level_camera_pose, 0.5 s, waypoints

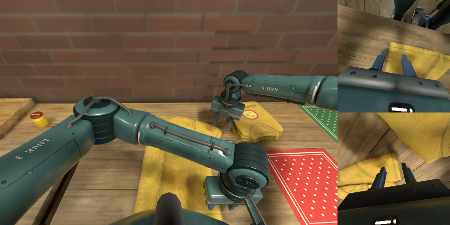R 219 464 436, 0 100 0, 86 0 -51, 43. L 139 455 136, 1 100 0, -100 1 0, 44. Base. Head 0 42. Camera 1342, 0 67 74, 100 0 0
R555616359500600500586500449043 L535614284501600500400501500044 B500500500 E500500

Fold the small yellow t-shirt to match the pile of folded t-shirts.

R555627359500600500586500449043 L536626284501600500400501500044 E500501
